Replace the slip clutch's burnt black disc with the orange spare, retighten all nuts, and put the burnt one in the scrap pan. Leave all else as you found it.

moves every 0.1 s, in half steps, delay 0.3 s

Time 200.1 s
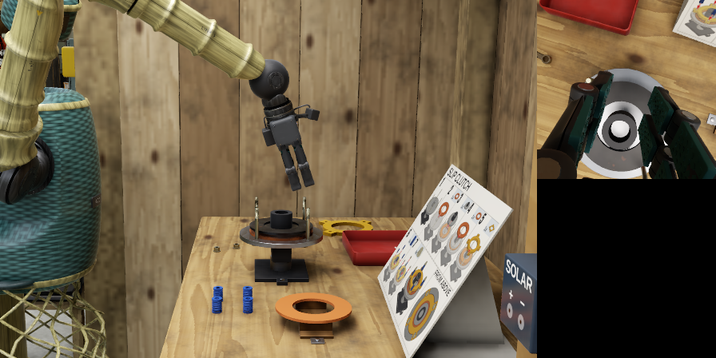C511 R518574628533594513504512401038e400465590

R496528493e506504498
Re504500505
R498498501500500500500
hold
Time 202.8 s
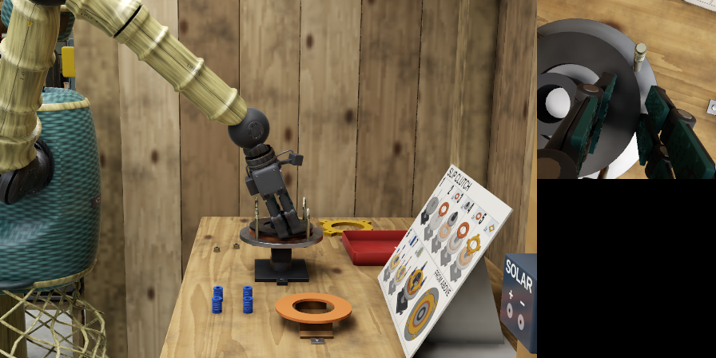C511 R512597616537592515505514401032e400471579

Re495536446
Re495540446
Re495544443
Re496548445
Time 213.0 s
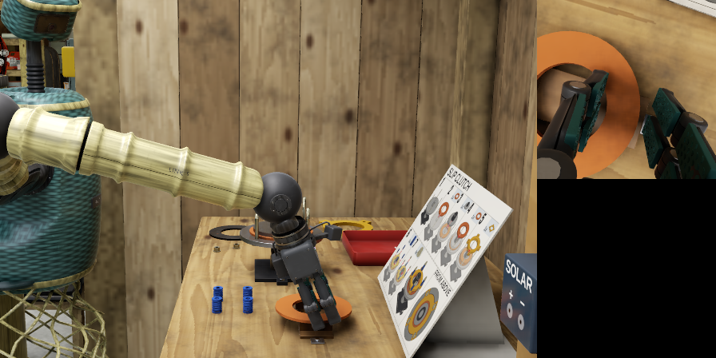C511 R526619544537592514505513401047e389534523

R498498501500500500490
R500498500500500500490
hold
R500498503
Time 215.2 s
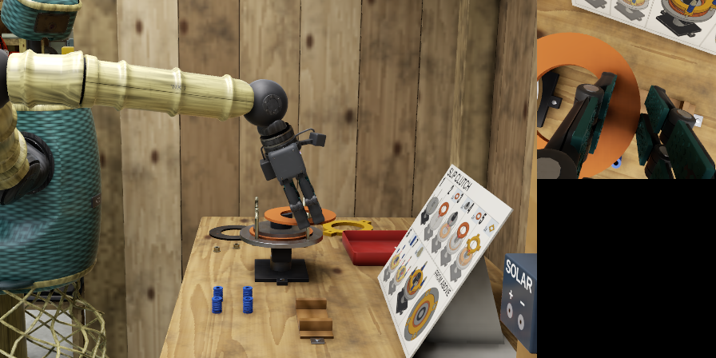C511 R520580576537592513504513401032e385515530

R479484601e519462531
R482494598e522466531
R483506590
R489522560
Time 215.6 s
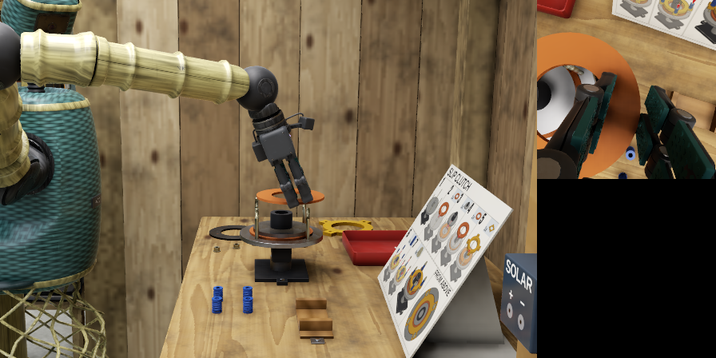C511 R516575597537592513504513401032e388506537

R494528529
R498522507
hold
hold
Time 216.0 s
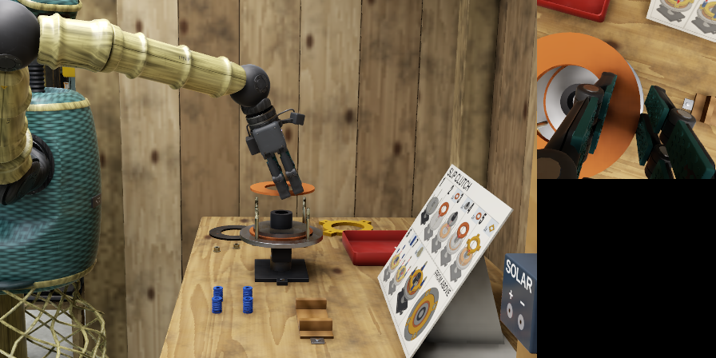C511 R512576615537592513504513401032e392499543

hold
R500516503
R500536503e510512496
R500548503e513516494
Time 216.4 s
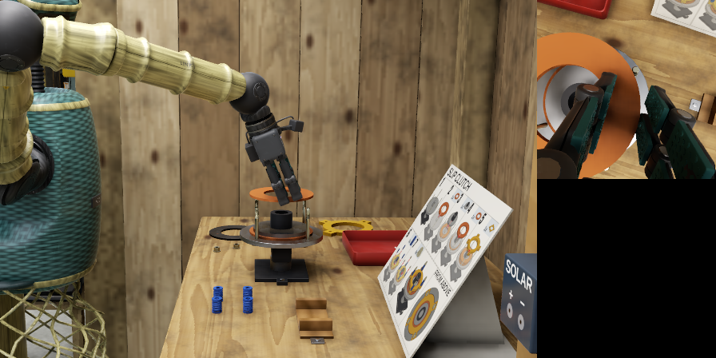C511 R512579616537592514504513401032e393499543

R500548500
R500548500
R498544501
R498538501
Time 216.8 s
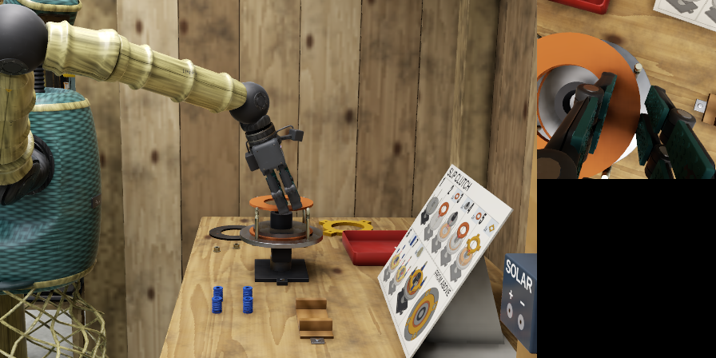C511 R512586616537592514504513401032e395501543

R498528501
hold
R500502500
hold
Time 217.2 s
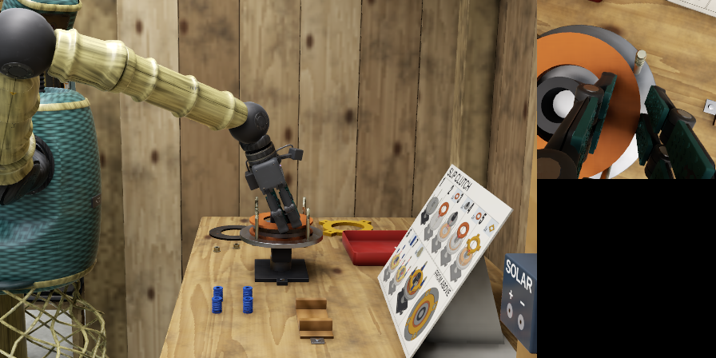C511 R512596616537592514504513401032e398503543

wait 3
R498500501499500498510
R498500501499500498506e498506494
Re499510493
hold
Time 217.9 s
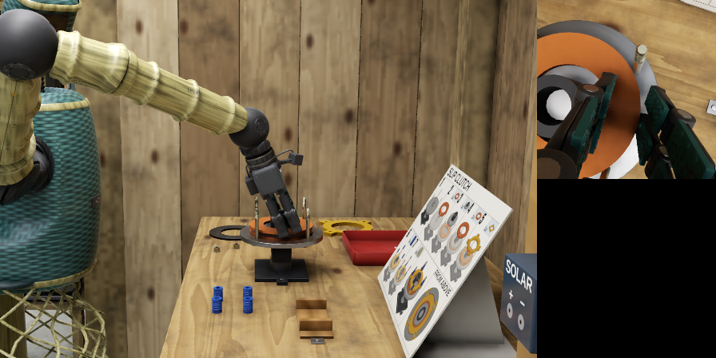C511 R512598616537592514504513401032e398503543

hold
hold
hold
hold
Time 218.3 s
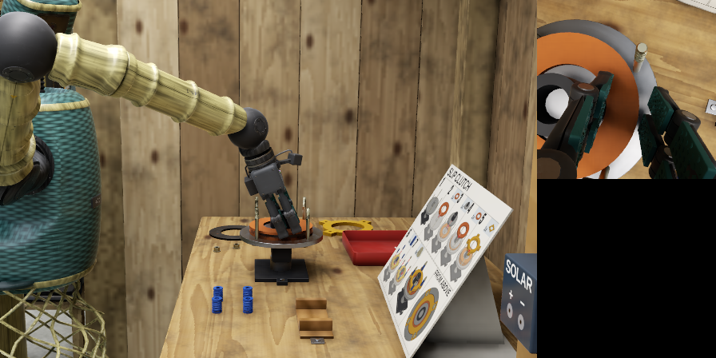C511 R512598616538592513504513401038e398504543

hold
R501476502
R501452502
R498440501
R500440503500500500509
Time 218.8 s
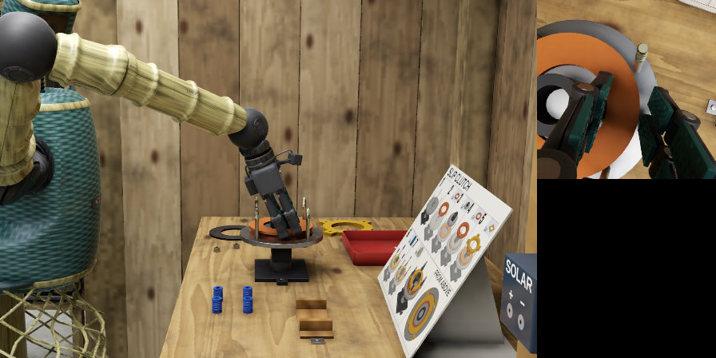C511 R512598616538592514504513401038e398504543

R502440506e489488502
R508444515500500503500
R524456548498500507500
R540474582495500510500e571460571
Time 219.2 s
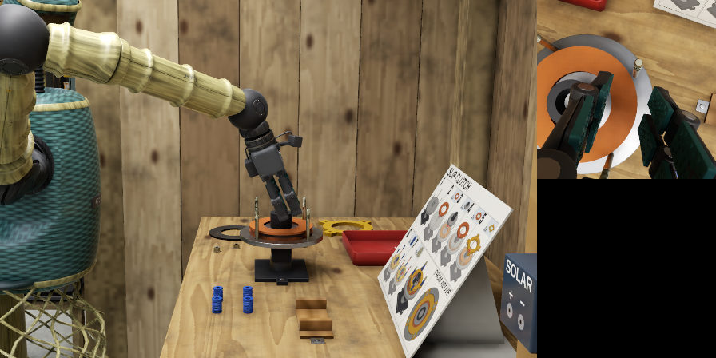C511 R512586616538591514504513401038e395501543

R551492604495500512500e592466587
R553506608495500512500e596474594
R551514607496500511500e596482597
R553520608496500511500e594492598
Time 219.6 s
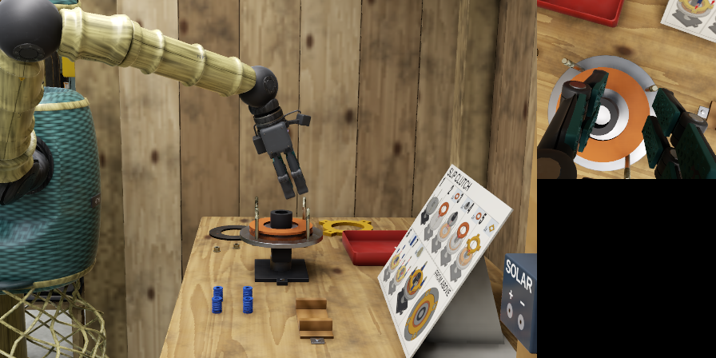C511 R517577626534593512504512401047e402495552

R551524607496500511500e592500598
R550528605496500511500e587508599
R552528604496500511500e584516599
R550532602495500510500e582526599
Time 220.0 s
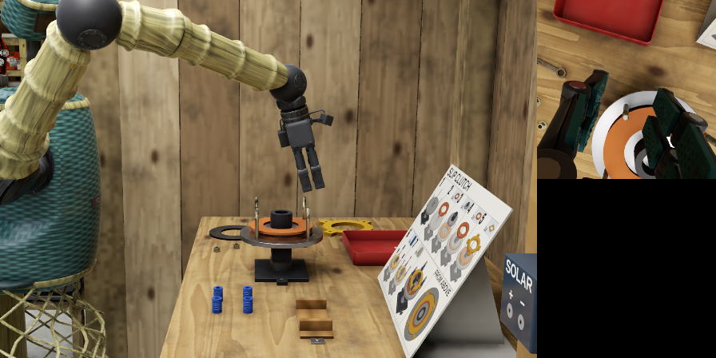C511 R528579648525596509503509400047e423490573

R552538604495498510500e579532601
R550540602496500511500e574540602
R548544599496500511500e569546602
R546548598497500508500e566554602
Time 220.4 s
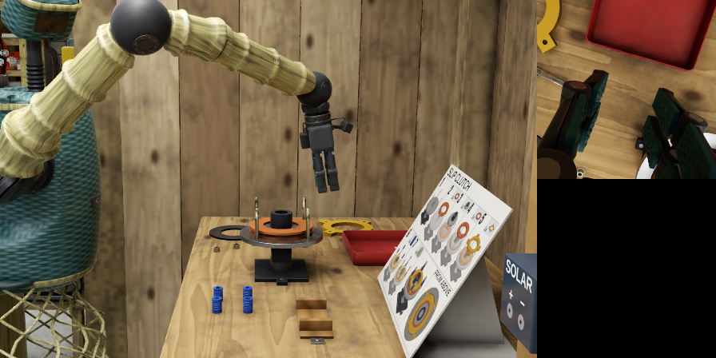C511 R539585671516599505502505400047e441494595

R546554595497500508500e560562602
R544562589497500508500e556568600
R539574578497500508500e550574590
R533580564497500505500e542574575
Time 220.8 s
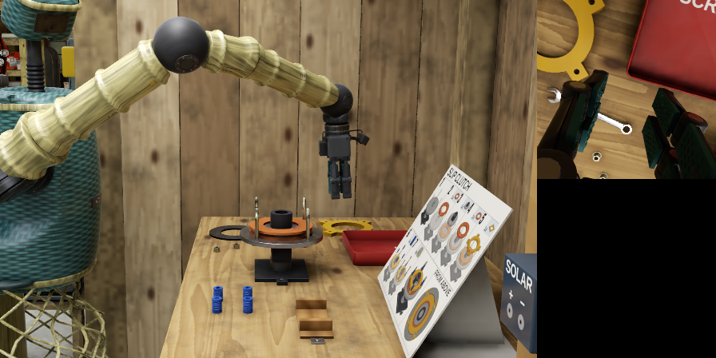C511 R550595693507600502502502400047e457504617

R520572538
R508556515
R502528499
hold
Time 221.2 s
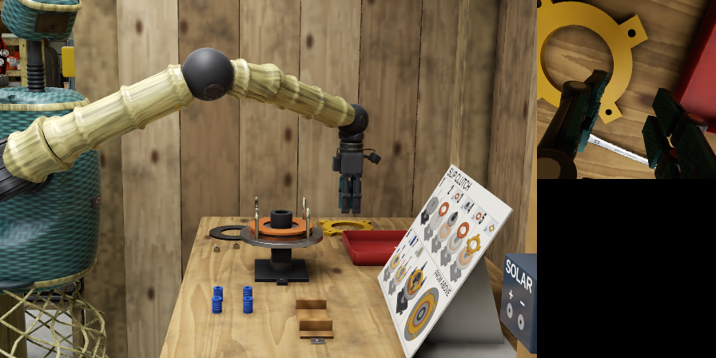C511 R559610710500600500502500400047e468520637

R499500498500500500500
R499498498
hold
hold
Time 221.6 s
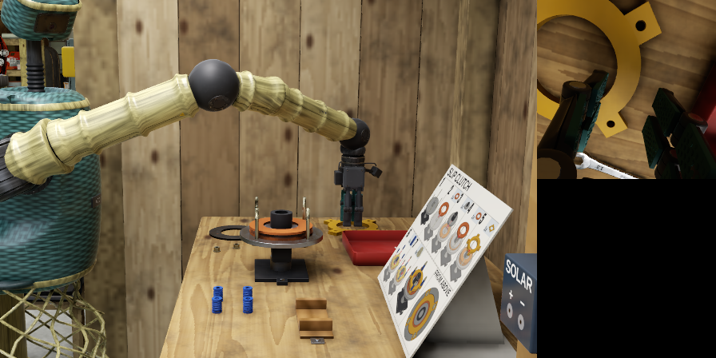C511 R560618712500600500502500400047e470524640

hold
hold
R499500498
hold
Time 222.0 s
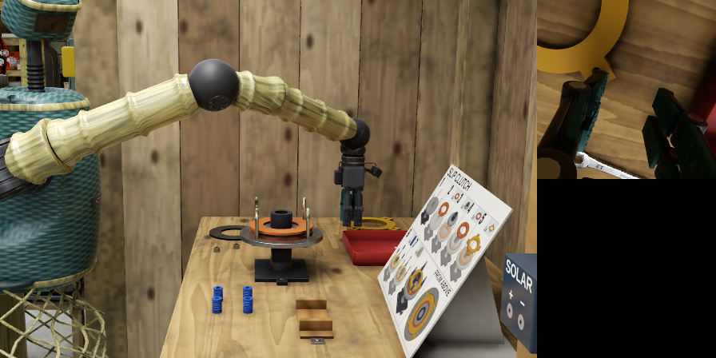C511 R560618712500600500502500400047e470524640

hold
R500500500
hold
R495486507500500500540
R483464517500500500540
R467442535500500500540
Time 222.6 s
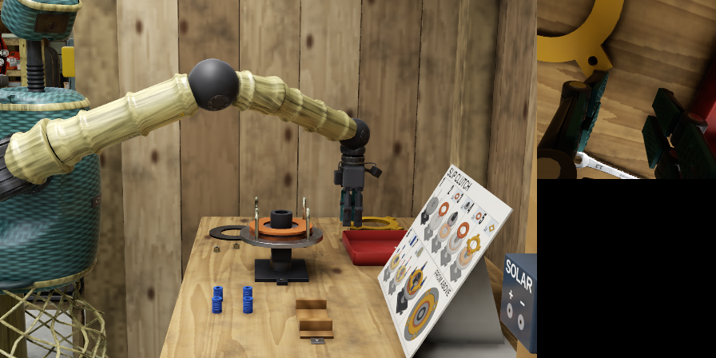C511 R559618712500600500502500400047e470524640

R451430554500500500540e478452514
R450442558e479460516
R457468545
R473490527
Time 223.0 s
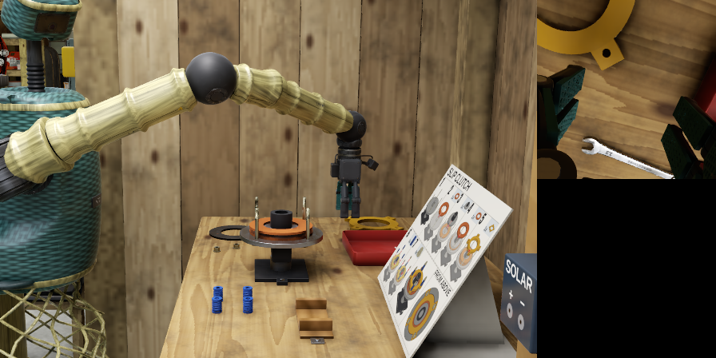C511 R556611715500600500502500400093e468519641

hold
hold
hold
R527500500500500500460
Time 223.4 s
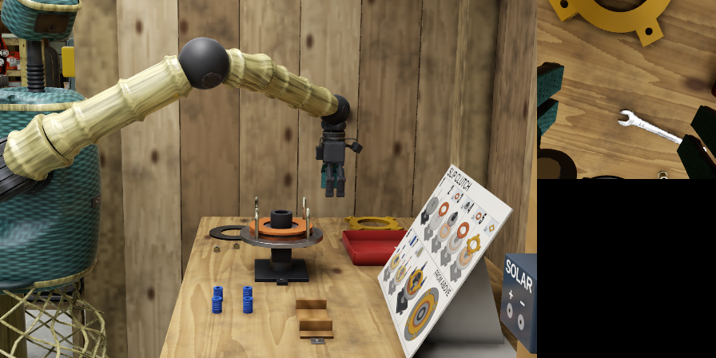C511 R547603725500600500502499400112e464512644

R555504499500500500460
R582522497500500500460
R598538493500500500460e537592545
R603550492500500500468
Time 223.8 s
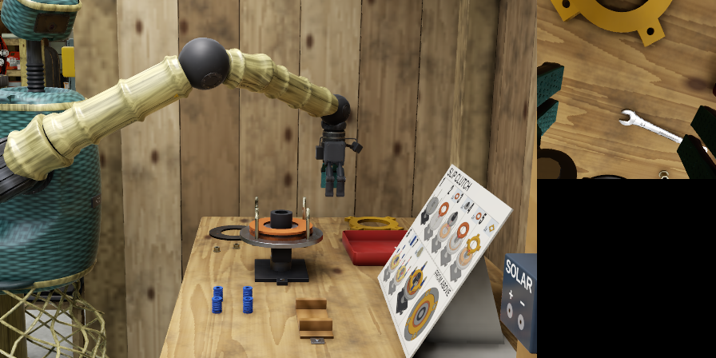C511 R549602725500600500502500400112e465514645

R595556493
R570550497
R541538498
R519520497
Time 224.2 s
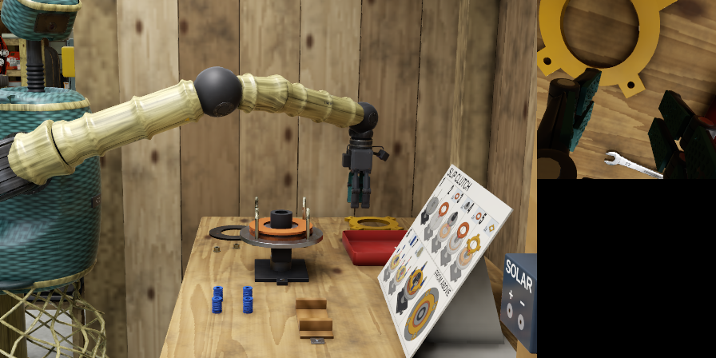C511 R569609724499600500502500400051e472532655

R507508499
hold
hold
R502514499
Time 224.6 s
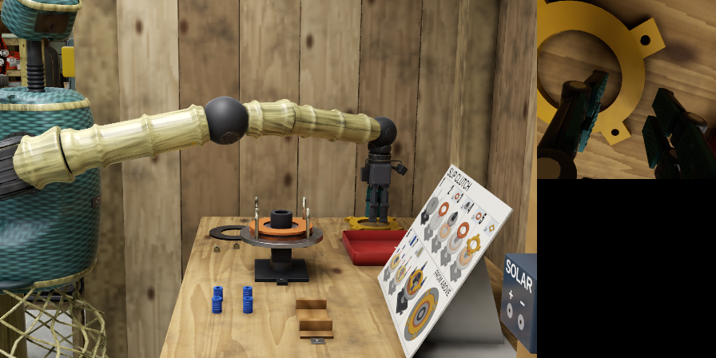C511 R579618723499600500502500400047e475547665

R504530499
R503536500
R500530500
R499516498
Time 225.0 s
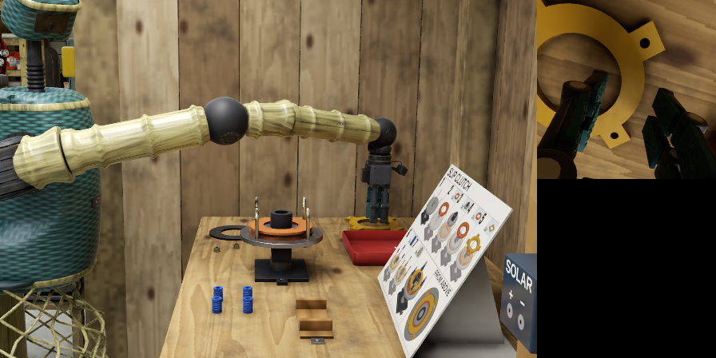C511 R579619723500600500502500400047e475548665

hold
hold
R500498500500500500460
R500498500500500500460
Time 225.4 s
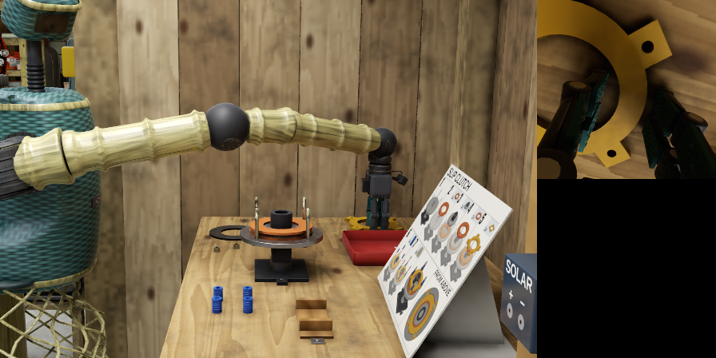C511 R580625723500600500502500400047e476551665

R498500501500500500460
R500500500500500500470
hold
hold
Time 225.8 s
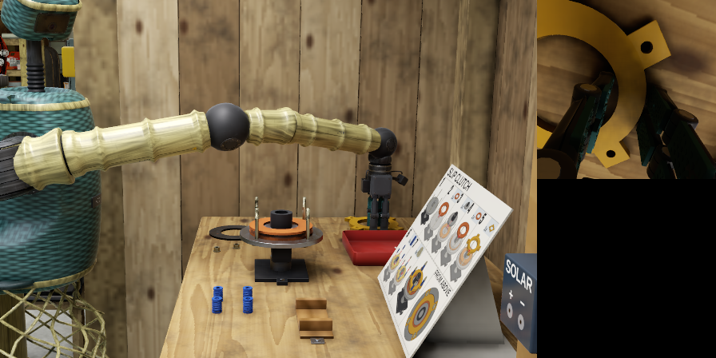C511 R580625723500600500502500400030e476551665

R496474495
R492446488
R479420470e491428441
R465408448504500499500e489406409
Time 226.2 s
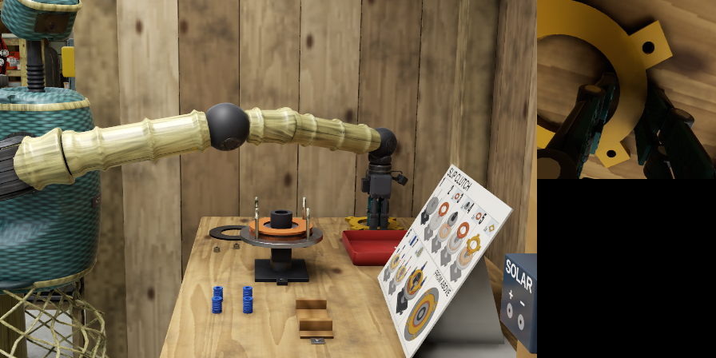C511 R580625723500600500502500400030e476551665

R456414432
R452426428
R450438425
R447442422e467428399
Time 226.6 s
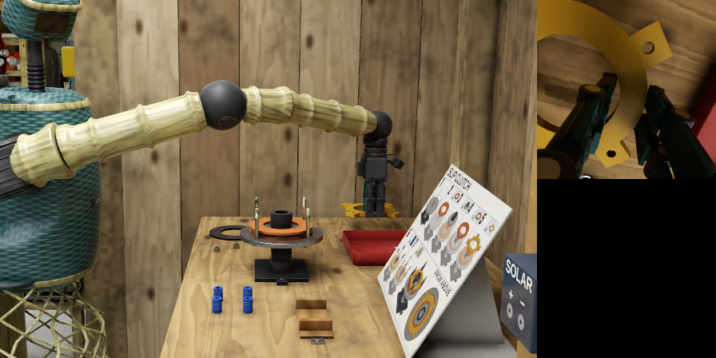C511 R574610715501600498502498400030e474537655

R446446420e465438400
R447448419e461442404
R446452420e456446408
R444454419e452450409
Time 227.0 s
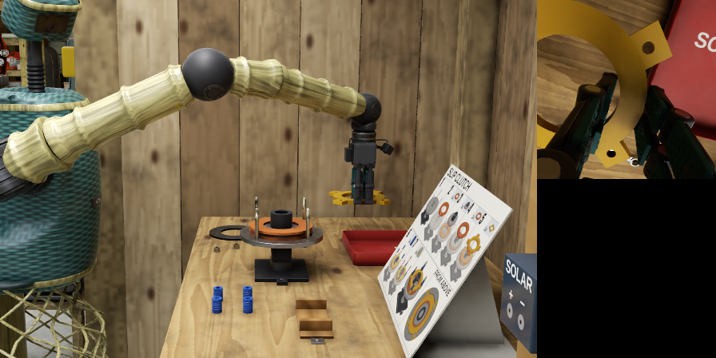C511 R563599699501600498503498400030e467518635

R444456416e450454410
R444456416e449460412
R444458416e445464413
R443460417e442468416
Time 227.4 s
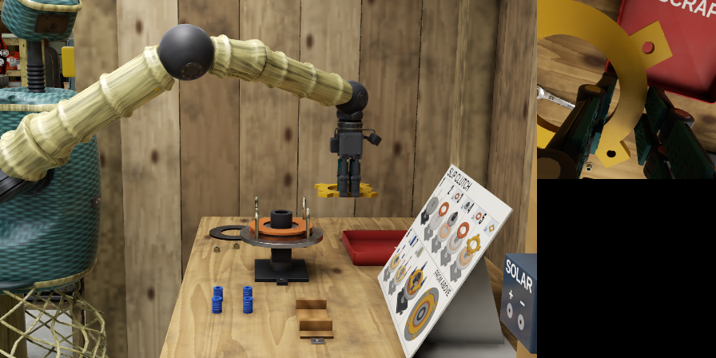C511 R552590681500600499503499400030e458506616

R443462414e440472417
R443466414e437478417
R443468414503502500500e437482417
R443468414e434486419
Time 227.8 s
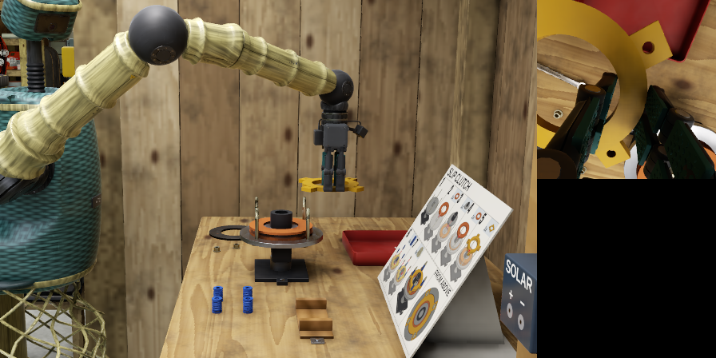C511 R540583663500600499503499400030e446498598

R442470416e433490421
R442474416e431496422
R443478414e431500425
R442482413e430506426
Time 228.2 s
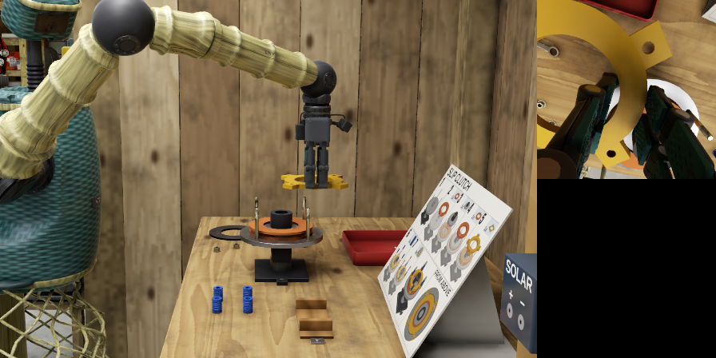C511 R528578644501600499502499400030e433493581

R443492414e431512428
R448504423e440516435
R468520451e466518455
R486526481
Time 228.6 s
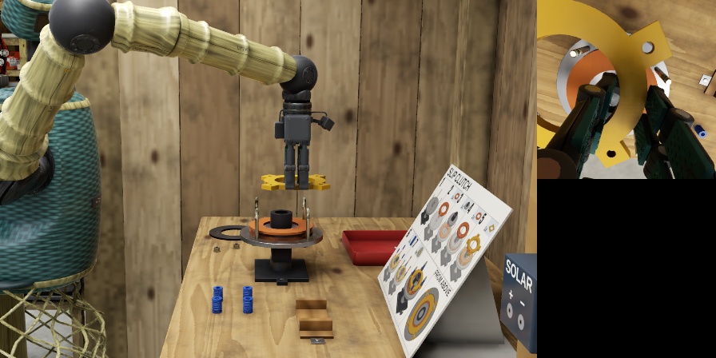C511 R516575626500600499502499400030e418492566

R496518498
R498502501
hold
hold
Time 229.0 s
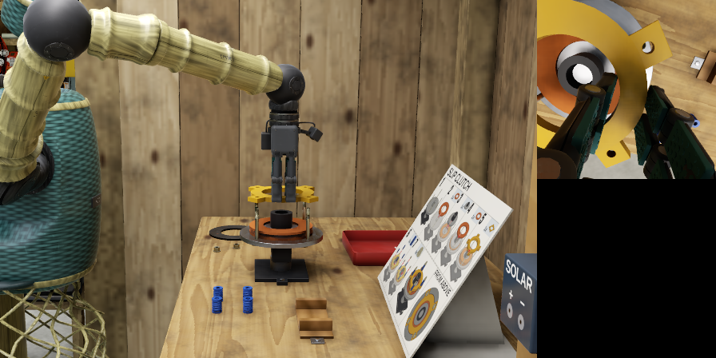C511 R510581616500600499502499400030e410495556

hold
R500494503506500500500
R500498503
R500508503506498500500
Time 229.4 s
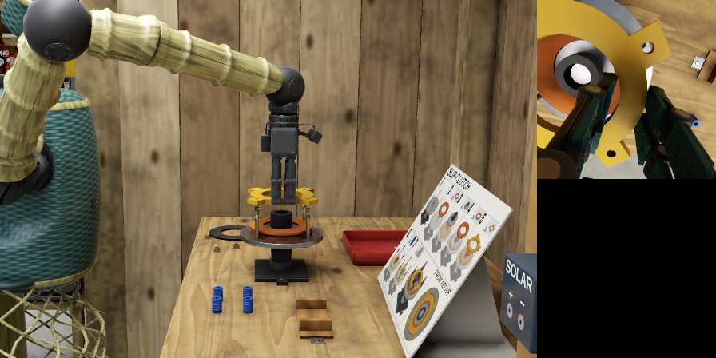C511 R510581616500600499502499400030e410496556

R498514504
R498516504
R498510501
hold
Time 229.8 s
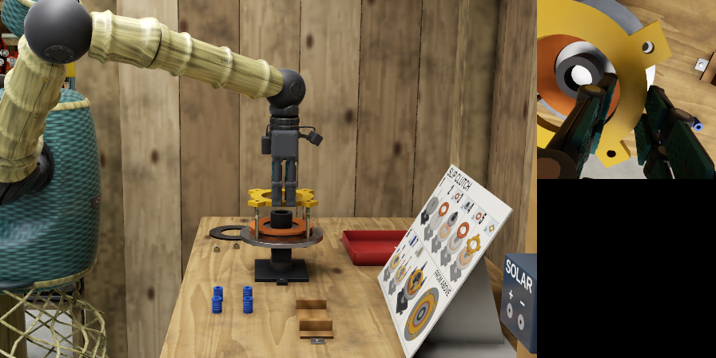C511 R510583617500600501503501400030e410496556

R498494501
hold
hold
hold
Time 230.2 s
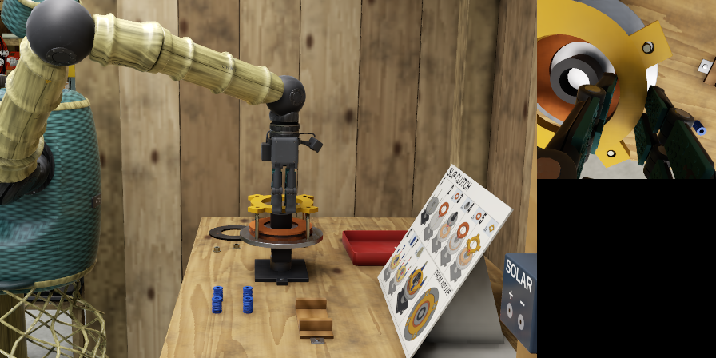C511 R510586617500600501503501400030e411497555

hold
R498494504
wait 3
R500504500
R499516498
